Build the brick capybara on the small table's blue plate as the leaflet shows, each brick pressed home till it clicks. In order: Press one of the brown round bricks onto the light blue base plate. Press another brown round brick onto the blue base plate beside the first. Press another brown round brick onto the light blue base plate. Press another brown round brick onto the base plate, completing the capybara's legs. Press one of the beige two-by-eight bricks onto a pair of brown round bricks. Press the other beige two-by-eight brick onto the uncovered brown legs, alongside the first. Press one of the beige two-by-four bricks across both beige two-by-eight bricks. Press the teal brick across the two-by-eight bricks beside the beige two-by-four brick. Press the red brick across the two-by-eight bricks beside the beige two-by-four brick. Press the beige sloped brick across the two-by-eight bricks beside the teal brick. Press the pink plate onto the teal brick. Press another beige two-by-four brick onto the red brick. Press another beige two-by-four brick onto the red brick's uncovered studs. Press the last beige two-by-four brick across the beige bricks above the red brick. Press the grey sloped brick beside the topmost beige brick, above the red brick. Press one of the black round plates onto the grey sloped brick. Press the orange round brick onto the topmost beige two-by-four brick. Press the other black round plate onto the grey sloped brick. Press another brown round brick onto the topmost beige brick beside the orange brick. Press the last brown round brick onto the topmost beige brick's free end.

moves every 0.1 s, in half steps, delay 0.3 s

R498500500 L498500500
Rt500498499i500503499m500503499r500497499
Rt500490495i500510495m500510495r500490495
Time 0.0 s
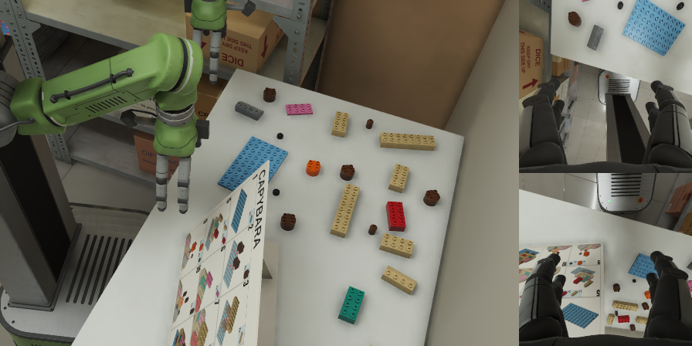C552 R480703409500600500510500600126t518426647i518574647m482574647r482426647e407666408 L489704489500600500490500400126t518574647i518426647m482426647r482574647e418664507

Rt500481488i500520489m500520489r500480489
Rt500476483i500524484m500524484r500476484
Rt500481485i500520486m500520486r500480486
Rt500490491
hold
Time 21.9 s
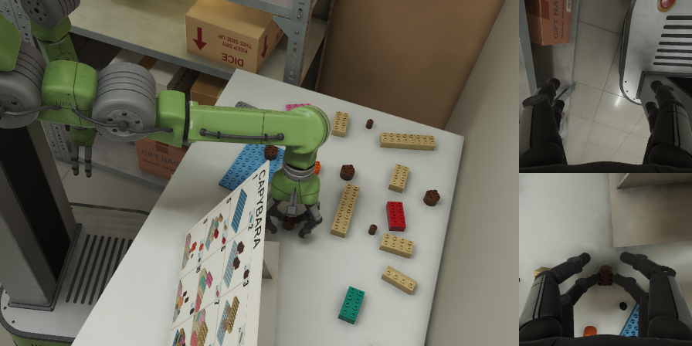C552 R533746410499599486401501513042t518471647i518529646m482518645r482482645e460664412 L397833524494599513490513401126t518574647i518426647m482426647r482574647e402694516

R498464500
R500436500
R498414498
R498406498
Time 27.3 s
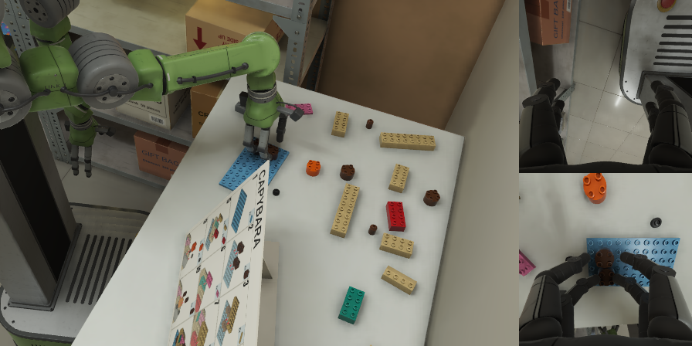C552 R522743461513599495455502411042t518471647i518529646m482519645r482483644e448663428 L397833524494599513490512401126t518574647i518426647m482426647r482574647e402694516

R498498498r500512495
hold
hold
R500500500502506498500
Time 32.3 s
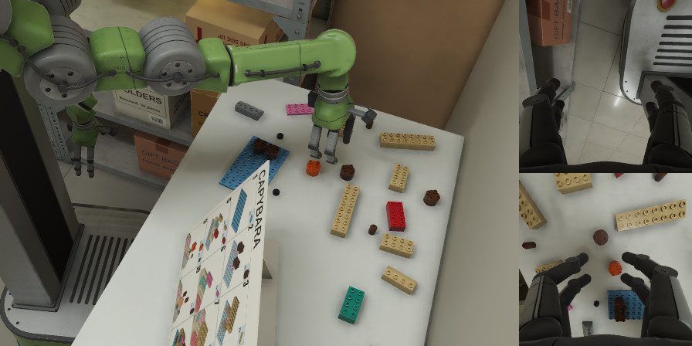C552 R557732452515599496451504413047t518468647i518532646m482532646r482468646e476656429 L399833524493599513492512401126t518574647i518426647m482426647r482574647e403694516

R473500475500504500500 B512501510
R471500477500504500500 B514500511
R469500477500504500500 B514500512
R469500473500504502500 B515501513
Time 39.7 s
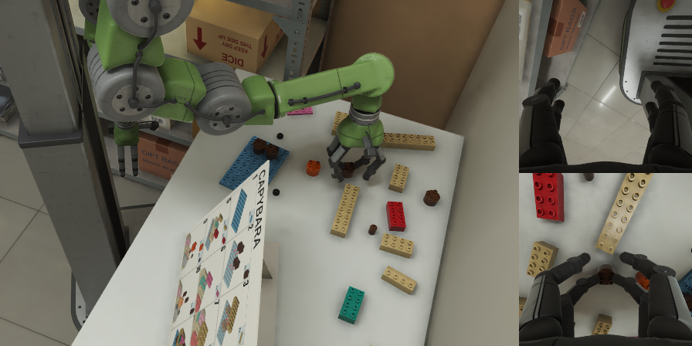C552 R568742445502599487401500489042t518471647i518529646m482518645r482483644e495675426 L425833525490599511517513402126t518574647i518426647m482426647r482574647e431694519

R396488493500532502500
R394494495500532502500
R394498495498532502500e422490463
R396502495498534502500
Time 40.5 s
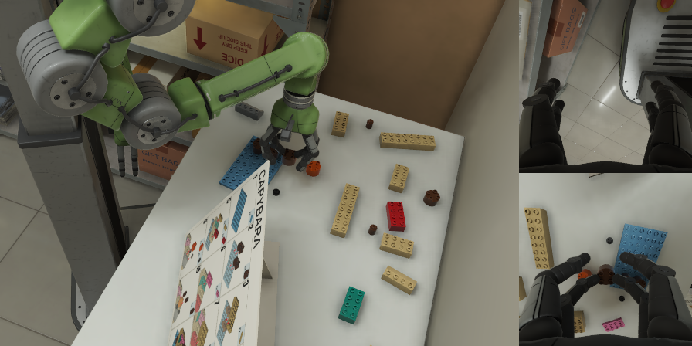C552 R530732443497599487405501530042t518471647i518529646m482518645r482483644e465672413 L425833525490599511517512402126t518574647i518426647m482426647r482574647e431694519

R490518499
R498506502500502502500
hold
R500500500
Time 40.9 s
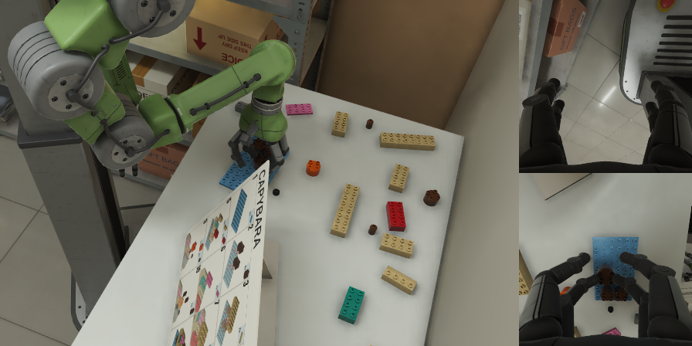C552 R516736442495599488411501546042t518471647i518529646m482518645r482483644e456676407 L425833525490599511517513402126t518574647i518426647m482426647r482574647e431694519

R500502498
R502508500
R502512502500498500500
R502516502
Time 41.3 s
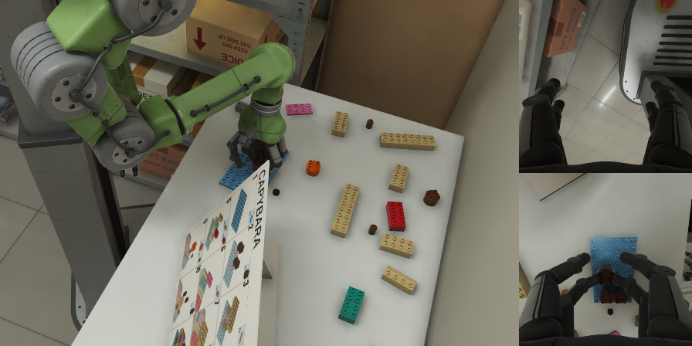C552 R516737442494599488411500546042t518471647i518529646m482518645r482483644e456677407 L425833525490599511517513402126t518574647i518426647m482426647r482574647e431694519

R502518502
R502514500
R500512498
R498510500
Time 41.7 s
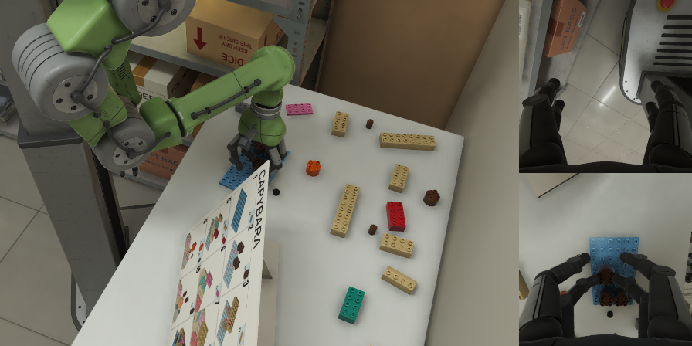C552 R516740442494599488411500546042t518471647i518529646m482518645r482483644e456678407 L425833525490599511517513402126t518574647i518426647m482426647r482574647e431694519

R500508500
R500508500
R500508498
R498510498
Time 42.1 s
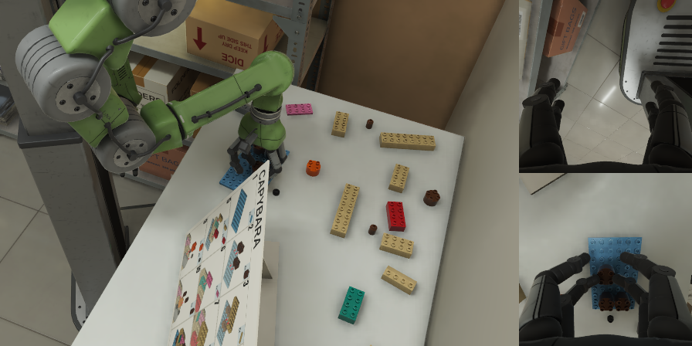C552 R516742442494599488411500546042t518471647i518529646m482518645r482483644e456679407 L425833525490599511517513402126t518574647i518426647m482426647r482574647e431694519

R498516496
R496518496
R496518496
hold
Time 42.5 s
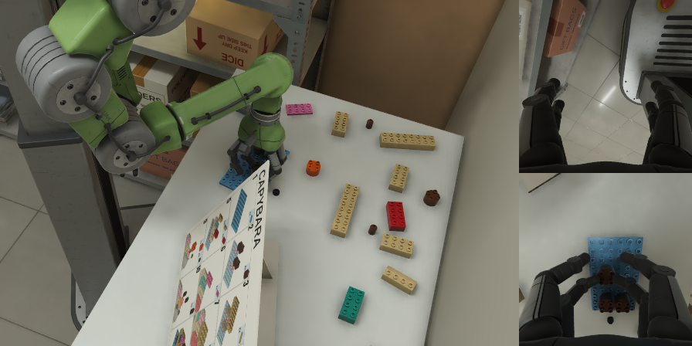C552 R516743442494599488411500546042t518471647i518529646m482518644r482483644e456679407 L425832525490599511517513402126t518574647i518426647m482426647r482574647e431694519

hold
R498506498m500490497r500511496
R500498500m500496499r500504499
R500496500m500501500r500499500
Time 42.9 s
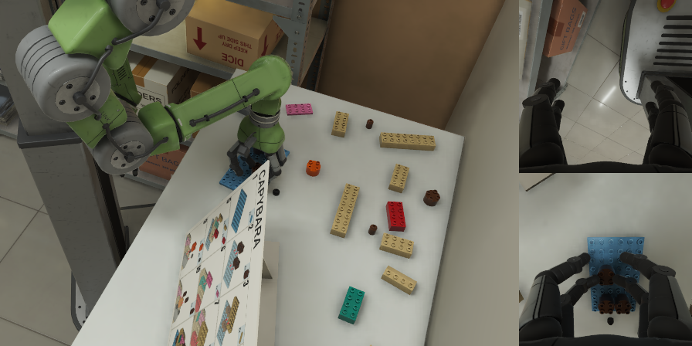C552 R516744442495599489411501545042t518471647i518529646m482518644r482483644e455679407 L425833525490599511517513402126t518574647i518426647m482426647r482574647e431694519

R502496500t500498500i500502500
R500496500t500497500i500503500m500502500r500497500
R500492500t500496500i500504500m500503500r500497500
R500480500t500498500i500502500m500509501r500490501
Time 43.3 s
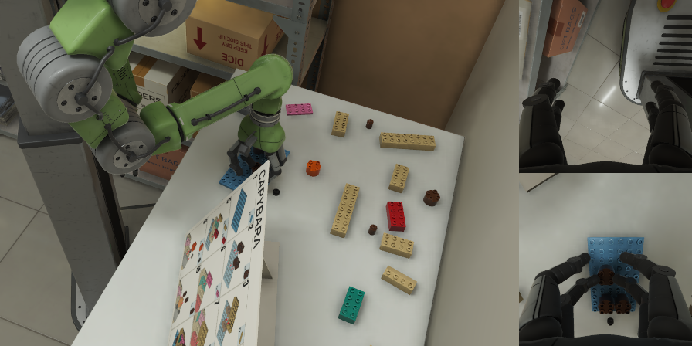C552 R516744442494599488411500546042t518471647i518529646m482519644r482483644e456679407 L425833525490599511517513402126t518574647i518426647m482426647r482574647e431694519

R504466500500502500500t500501500m500510502r500489502
R522452498502508500500t500501500m500509502r500490502
R545448493502514500500
R571462492502520498500r500497501
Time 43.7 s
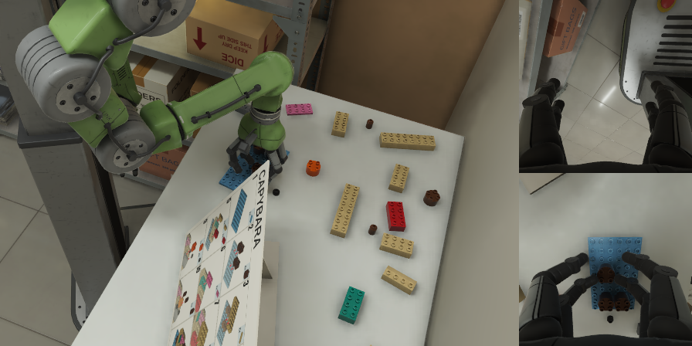C552 R516742442494599488411500546048t518467647i518532646m482522644r482479644e456679407 L425833525490599511517513402126t518574647i518426647m482426647r482574647e431694519

R592478490502526498500
R600490489502526498500
R600496489502526498500
R600498489502528496500
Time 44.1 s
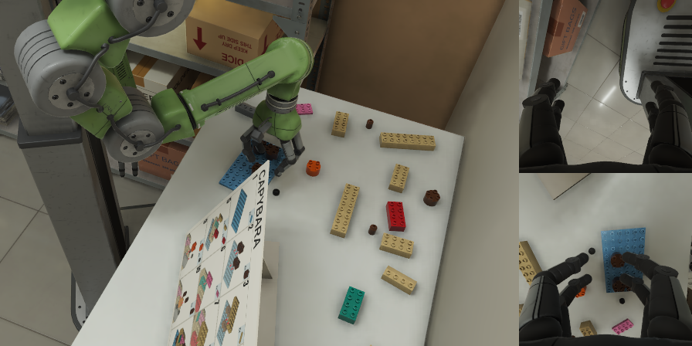C552 R525732441494599490416500554047t518468647i518532646m482531646r482470646e461677412 L425833525490599511517513402126t518574647i518426647m482426647r482574647e431694519

R598500489500528496500
R598500489500526496500
R598498489503526494500
R598498489503526494500
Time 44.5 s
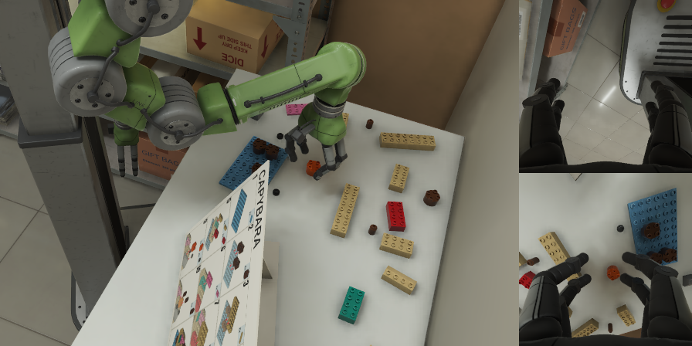C552 R547730439493600494429499571047t518468647i518532646m482531646r482469647e479678420 L425833525490599511517513402126t518574647i518426647m482426647r482574647e431694519

R600500489500526496500
R600500489501528494500
R598500490503528494500
R598502490503526494500
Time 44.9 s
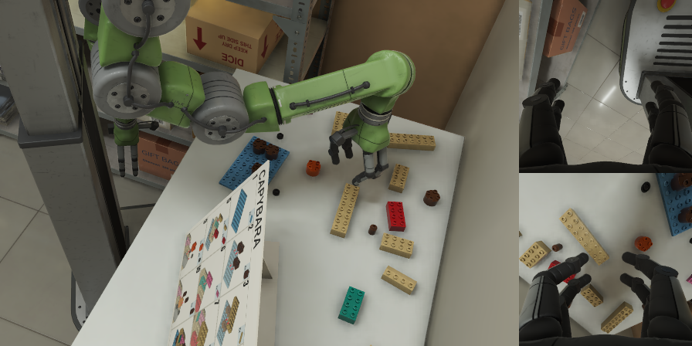C552 R566730437493600496443499582047t518468647i518532646m482531646r482469647e498677423 L425833525490599511517513402126t518574647i518426647m482426647r482574647e431694519

R596502490501526494500
R589508492501526494500
R579514493501524494500
R553520496501518494500
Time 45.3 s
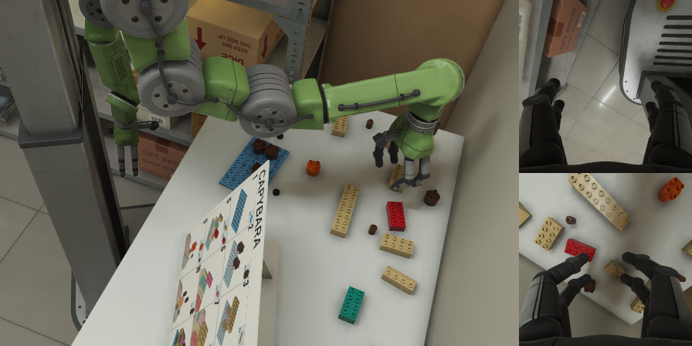C552 R591731434495600499463499593047t518468647i518532646m482531646r482469647e518672424 L425832525490599511517513402126t518574647i518426647m482426647r482574647e431694519

R526520499500510496500
R508514501500504496500
hold
R498502502
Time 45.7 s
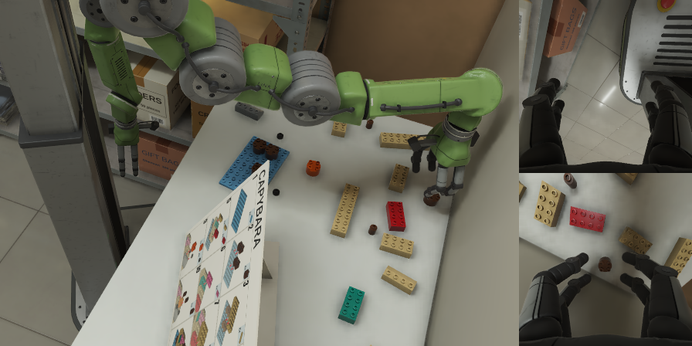C552 R608733432497600500480500598047t518468647i518532646m482531646r482469647e533664424 L425832525490599511517513402126t518574647i518426647m482426647r482574647e431694519

hold
hold
hold
hold
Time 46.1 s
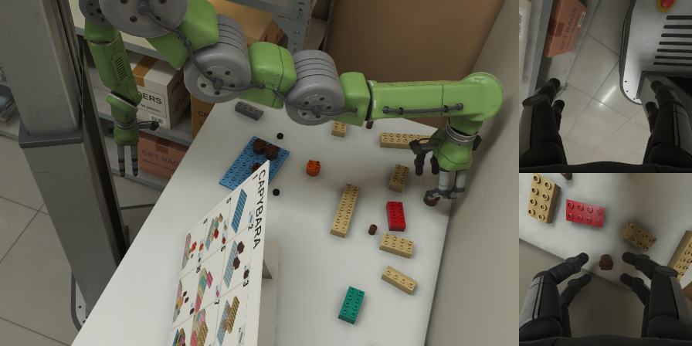C552 R609735432498600500481500598047t518468647i518532646m482531646r482469647e534664424 L425832525490599511517513402126t518574647i518426647m482426647r482574647e431694519

R496498502
hold
hold
hold
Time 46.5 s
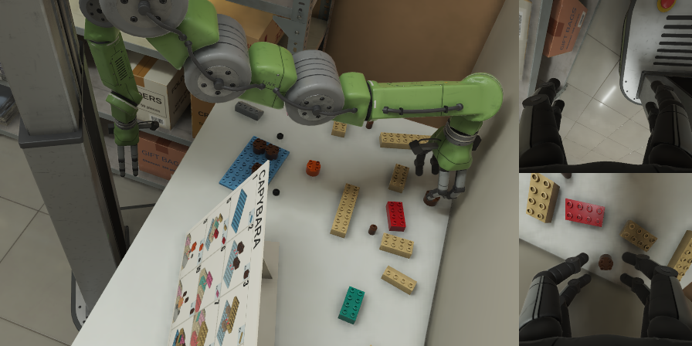C552 R610735432498600500481500598047t518468647i518532646m482531646r482469647e534664424 L425832525490599511517513402126t518574647i518426647m482426647r482574647e431694519

R498512500t500501500i500499500m500499500r500502500
R498526498t500505499i500493499m500493499r500508499
R496534498t500502500i500498500m500499500r500502500
R498538500t500504499i500495499m500495499r500505499
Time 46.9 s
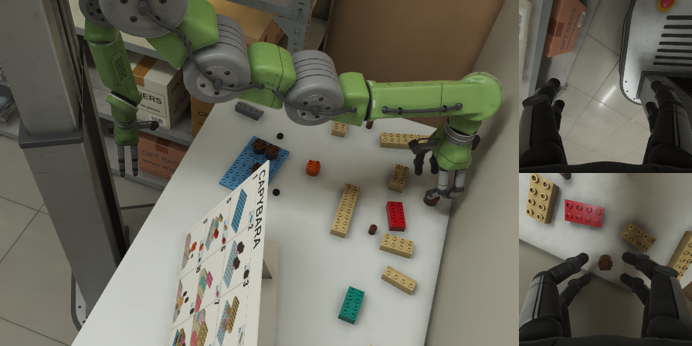C552 R609735432498600500481500598047t518468647i518532646m482531646r482469647e534664424 L425832525490599511517513402126t518574647i518426647m482426647r482574647e431694519

R498534500t500499501i500501501m500502501r500498501
R498524500
R498514500
hold
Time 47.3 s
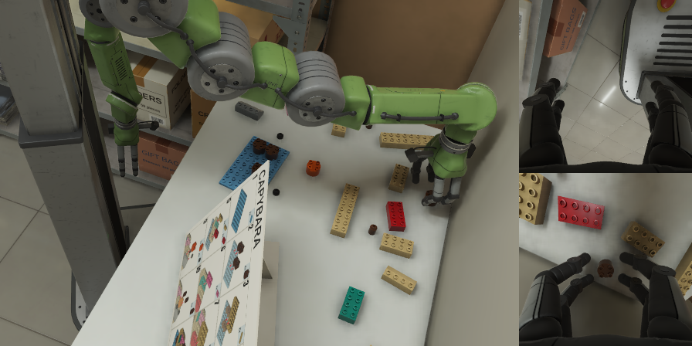C552 R609743432498600500481500598041t518471646i518528646m482527646r482473646e535665424 L425832525490599511517513402126t518574647i518426647m482426647r482574647e431694519

hold
hold
Rm500493502r500508501
Rm500484496r500516496
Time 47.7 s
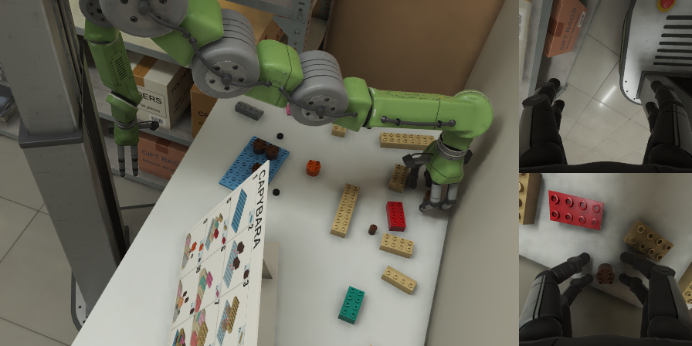C552 R609746432498600500481500598043t518470647i518529647m482529647r482472647e536664424 L425832525490599511517513402126t518574647i518426647m482426647r482574647e431694519

Rr500516496
Rm500484495r500515495
Rm500485495r500515495
Rm500485495
hold
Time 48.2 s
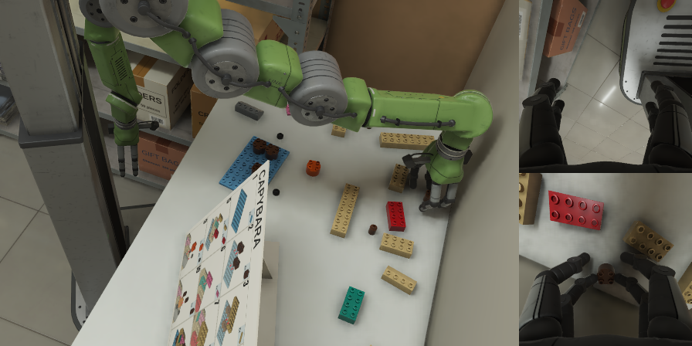C552 R609746432498600500481500598043t518470647i518529647m482521646r482480646e536665424 L425832525490599511517513402126t518574647i518426647m482426647r482574647e431694519

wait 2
R498482500
R494464499
R477450504500504500500
R453444509500510500500
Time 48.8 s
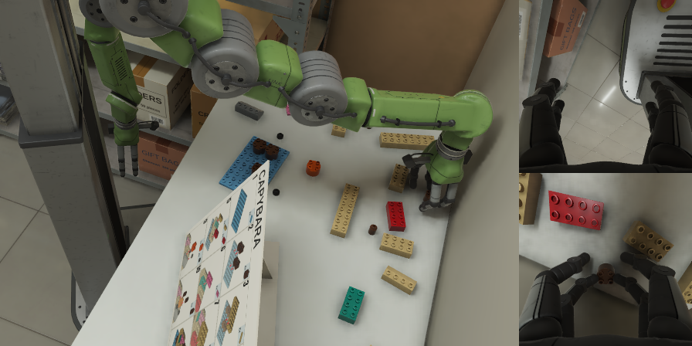C552 R609746432498600500481500598043t518470647i518529647m482520646r482481646e536665424 L425832525490599511517513402126t518574647i518426647m482426647r482574647e431694519

R426456514500514500500
R408476516500516502500
R402490517500518502500e414534499
R399496519500518502500
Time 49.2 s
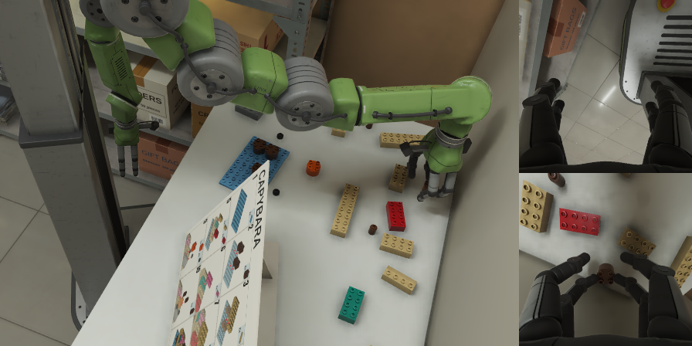C552 R604737433499600500485500599043t518470647i518529647m482520646r482481646e528669424 L425832525490599511517513402126t518574647i518426647m482426647r482574647e431694519

R399498519500518502500
R399498519500518502500
R399500519500518502500
R399500519500518502500
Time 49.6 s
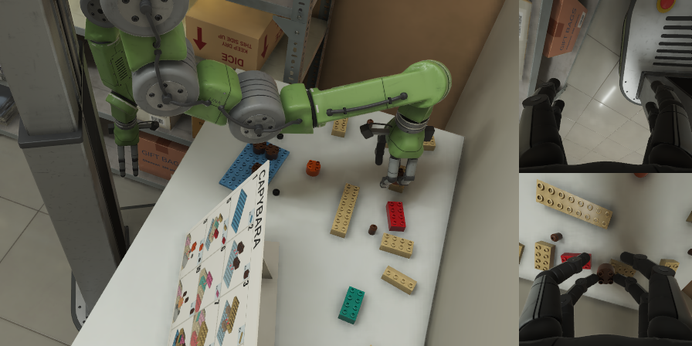C552 R584733437499600500497500600043t518470647i518529647m482520646r482481646e509677424 L425833525490599511517512402126t518574647i518426647m482426647r482574647e432694518

R399500519500518502500
R399500519502518502500
R399500519502518502500
R399500519500518504500
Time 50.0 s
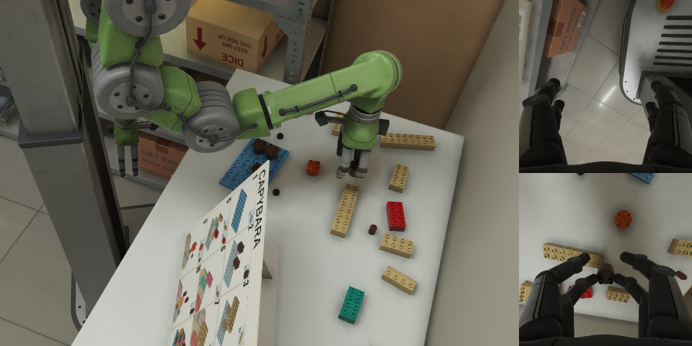C552 R562733442500600500511500599043t518470647i518529647m482520646r482481646e489683422 L425833525490599511517513402126t518574647i518426647m482426647r482574647e432694518

R399500519500518504500
R402500517500518502500
R400502517500518502500
R401506519500518502500
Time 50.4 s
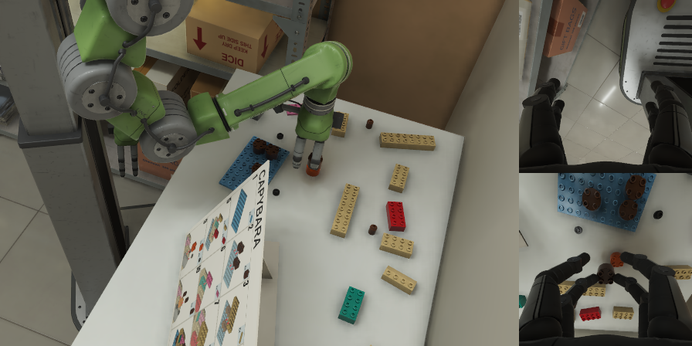C552 R540732446499600501524500597043t518470647i518529647m482520646r482481646e471685417 L425833525490599511517513402126t518574647i518426647m482426647r482574647e432694518

R408512518502518502500
R420520513502516502500
R447526510500512502500
R473528505500506502500
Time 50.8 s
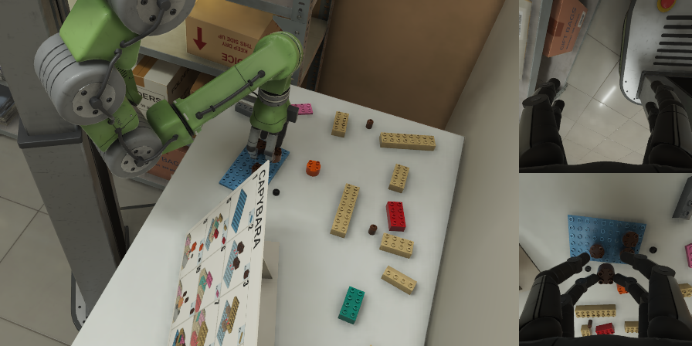C552 R519732450499600500537500593043t518470647i518529647m482520646r482481646e457685408 L425833525490599511517513402126t518574647i518426647m482426647r482574647e432694518

R492518503
R498506502502502500500
R500502500
hold
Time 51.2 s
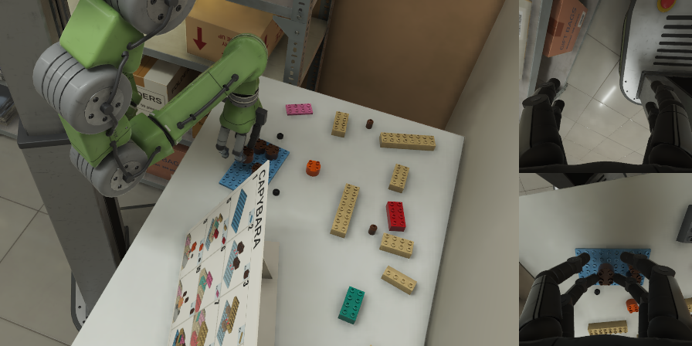C552 R507737452499600500545500589043t518470647i518529647m482520646r482481646e453685399 L425832525490599511517513402126t518574647i518426647m482426647r482574647e432694518

hold
R502506498
R504514496498500502500
R502518498
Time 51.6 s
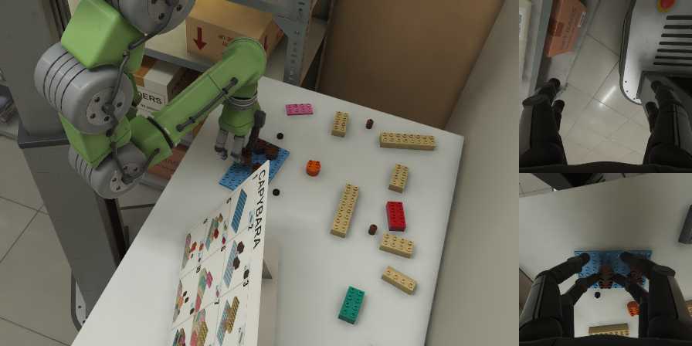C552 R506738453499600501546500589043t518470647i518529647m482520646r482481646e452685399 L425833525490599511517513402126t518574647i518426647m482426647r482574647e432694518

R502518500
R502516498
R502512498
R502510498
